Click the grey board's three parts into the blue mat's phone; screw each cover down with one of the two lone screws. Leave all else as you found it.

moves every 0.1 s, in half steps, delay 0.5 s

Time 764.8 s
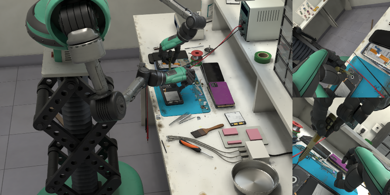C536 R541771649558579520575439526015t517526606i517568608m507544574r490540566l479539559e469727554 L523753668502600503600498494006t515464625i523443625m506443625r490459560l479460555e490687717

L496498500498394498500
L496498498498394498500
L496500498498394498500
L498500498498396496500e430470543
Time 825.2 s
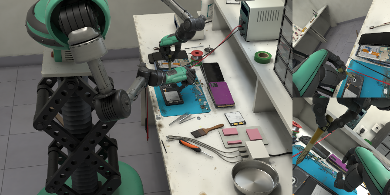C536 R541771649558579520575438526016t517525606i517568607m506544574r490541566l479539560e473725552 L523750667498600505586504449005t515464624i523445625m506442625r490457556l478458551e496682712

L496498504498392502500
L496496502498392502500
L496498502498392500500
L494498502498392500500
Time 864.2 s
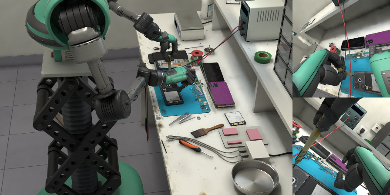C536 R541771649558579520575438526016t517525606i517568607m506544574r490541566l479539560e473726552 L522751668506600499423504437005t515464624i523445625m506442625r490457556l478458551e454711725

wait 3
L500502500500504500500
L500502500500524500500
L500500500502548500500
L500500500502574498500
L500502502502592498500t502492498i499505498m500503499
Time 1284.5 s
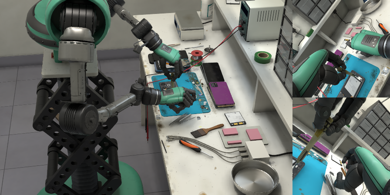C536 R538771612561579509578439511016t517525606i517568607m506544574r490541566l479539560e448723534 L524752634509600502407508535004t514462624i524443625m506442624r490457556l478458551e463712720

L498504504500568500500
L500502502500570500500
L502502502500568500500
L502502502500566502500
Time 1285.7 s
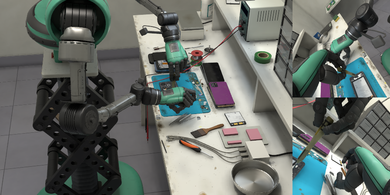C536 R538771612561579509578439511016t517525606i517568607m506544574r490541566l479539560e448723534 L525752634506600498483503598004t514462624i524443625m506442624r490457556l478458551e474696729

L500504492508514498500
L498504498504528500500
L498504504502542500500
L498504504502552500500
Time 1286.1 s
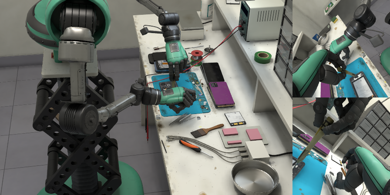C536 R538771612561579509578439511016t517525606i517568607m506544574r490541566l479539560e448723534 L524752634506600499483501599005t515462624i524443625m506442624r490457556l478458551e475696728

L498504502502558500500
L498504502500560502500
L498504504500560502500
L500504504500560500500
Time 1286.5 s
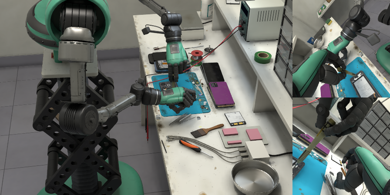C536 R538771612561579509578439511016t517525606i517568607m506544574r490541566l479539560e448723534 L524752633507600502502498600005t515462624i523443625m506443624r490457556l478458551e478695725

L500504504502560500500
L500504504502558500500
L500502502502550502500
L500502502500538502500
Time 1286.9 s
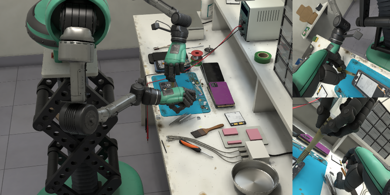C536 R538771612561579509578439511016t517525606i517568607m506544574r490541566l479539560e448723534 L524752634507600499543498590005t515462624i523443625m506443624r490457556l478458551e484695720

L502504502500522500500
hold
hold
Lt500490496i499506498
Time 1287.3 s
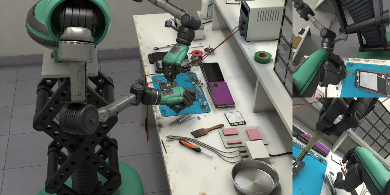C536 R538771612561579509578439511016t517525606i517568607m506544574r490541566l479539560e448723534 L524752634506600497576498565005t515462624i523443625m506443624r490457556l478458551e490694713

L500502498502500500500
L500504496
L502504498502512500500t501488496
L502504502502528500500t502486496i498507498m500506498
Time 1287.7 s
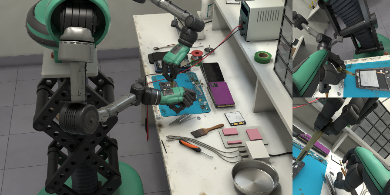C536 R538771612561579509578439511016t517525606i517568607m506544574r490541566l479539560e448723534 L524752634506600496581498558005t515462624i523443625m506443624r490457556l478458551e492694711

L500504504502544500500t502485495m500506497
L502504504502556500500i498508497
L502504502500562500500t501487495i499507497
L502502502500562500500t501488496m500505498
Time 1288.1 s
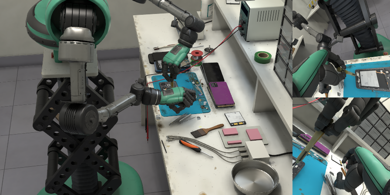C536 R538771612561579509578439511016t517525606i517568607m506544574r490541566l479539560e448723534 L524752634505600497583498555004t514462624i524443625m506443624r490457556l478458551e492694710

L502502504502562500500t501489496i499506498
L502502504502562500500
L502504502502562500500t501488496
L502502502502560500500
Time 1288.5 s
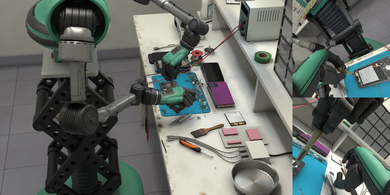C536 R538771612561579509578439511016t517525606i517568607m506544574r490541566l479539560e448723534 L524752634504600495598497521004t514462624i523443625m506443624r490457556l478458551e497692702

L504502500500550500500
L502502500500538500500
L502502500500522500500
hold
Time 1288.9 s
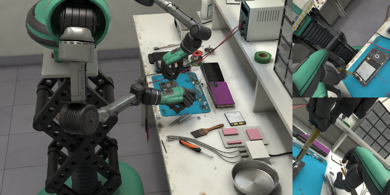C536 R538771612561579509578439511016t517525606i517568607m506544574r490541566l479539560e448723534 L524752635501600494597497476004t514462624i524443625m506442624r490457556l478458551e501690694

hold
L500502500
hold
hold
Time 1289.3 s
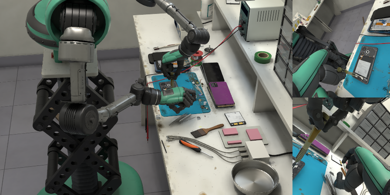C536 R538771612561579509578439511016t517525606i517568607m506544574r490541566l479539560e448723534 L524752635499600494586497450004t514462624i524443625m506442624r490457556l478458551e502688691

hold
hold
hold
hold
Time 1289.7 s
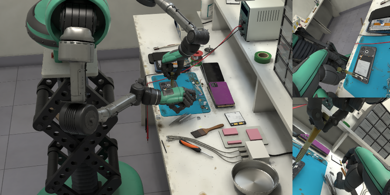C536 R538771612561579509578439511016t517525606i517568607m506544574r490541566l479539560e448723534 L525752635499600494586497449004t514462624i524443625m506442624r490457556l478458551e502688691

hold
hold
hold
hold
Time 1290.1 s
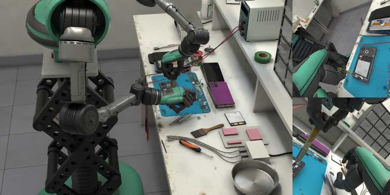C536 R538771612561579509578439511016t517525606i517568607m506544574r490541566l479539560e448723534 L525752635499600494586497449004t514462624i524443625m506442624r490457556l478458551e502688691

hold
hold
hold
hold
hold
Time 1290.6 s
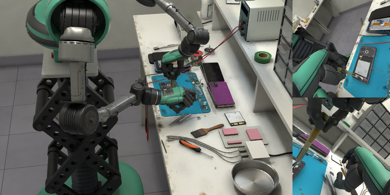C536 R538771612561579509578439511016t517525606i517568607m506544574r490541566l479539560e448723534 L525752635499600494586497449004t514462624i524443625m506442624r490457556l478458551e502688691

Lt502489496i498507497
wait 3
Lt502486495i499508497
L500498500t502484494m500506497
L500496500i498509497
L500496500500496500500t502485495e506486502
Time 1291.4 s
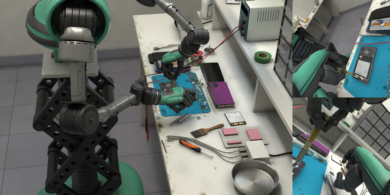C536 R538771612561579509578439511016t517525606i517568607m506544574r490541566l479539560e448723534 L525752635499600494586497449004t514462624i523443625m506443624r490457556l478458551e502688691

L500496500500478500500e508478510
L502496502500454502500e503478522
L502498504498430504500
L500498504496412506500t502486495i499508497m500506498e479510555
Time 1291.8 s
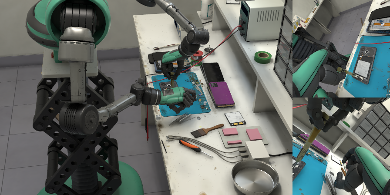C536 R538771612561579509578439511016t517525606i517568607m506544574r490541566l479539560e448723534 L525751635499600494586497449004t514462624i524443625m506442624r490457556l478458551e502688691

L500500504496404506500t502487495m500505498
L500498504496402504500t502488496
L498500502496402504500
L498498502496402504500t502489496i498507497
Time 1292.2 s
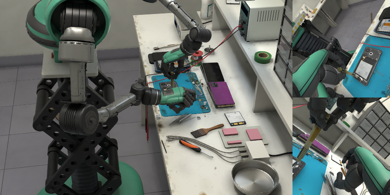C536 R538771612561579509578439511016t517525606i517568607m506544574r490541566l479539560e448723534 L525751635500600494598499478004t514462624i523443625m506442624r490457556l478458551e503685695

L498498502496400504500
L498500502496400504500t502489497i498507498
L496500500496402502500t502489496
L496498498498402502500t502487496e443492559
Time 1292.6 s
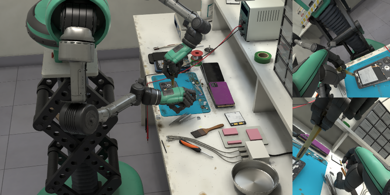C536 R538771612561579509578439511016t517525606i517568607m506544574r490541566l479539560e448723534 L525751636502600492588502548004t514462624i524443625m506442624r490457556l478458551e495689710

L496498496498404502500
L496498494496406502500t501490496m500504498e441524527
L496500494498408502500t501491497i499507498e432560507
L498500496500406502500t501492498i499506498m501503499
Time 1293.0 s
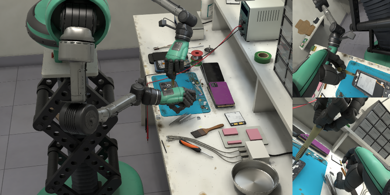C536 R538771612561579509578439511016t517525606i517568607m506544574r490541566l479539560e448723534 L525751636504600493532505595005t514462624i523443625m506442624r490457556l478458551e482691725

L500500496500404500500t501491497
L502498494500402498500
L502498494500400498500t501492497i499505498m500503499
L502498494502400500500t501493498m500502499
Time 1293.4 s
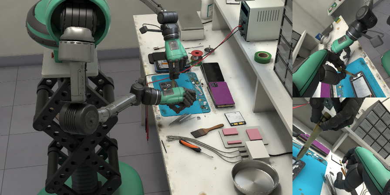C536 R538771612561579509578439511016t517525606i517568607m506544574r490541566l479539560e448723534 L524751636505600496464506593005t514462624i523443625m506442624r490457556l478458551e470696731

L502498494502400500500m500503499
L504500494502400500500t501491498
L502500496504414500500
L500498496504434500500
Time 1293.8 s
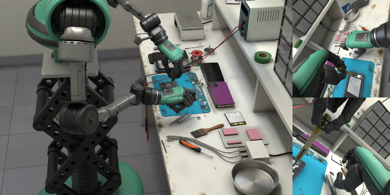C536 R538771612561579509578439511016t517525606i517568607m506544574r490541566l479539560e448723534 L524751635505600499411505546005t514463624i524443625m507442625r490457556l478458551e462709724

L500498498504460500500t502493498
L500500500502484500500t501494498i499503499m500502499
Lt501496498r500500501
Li499502499m500501499r500501502l501501501
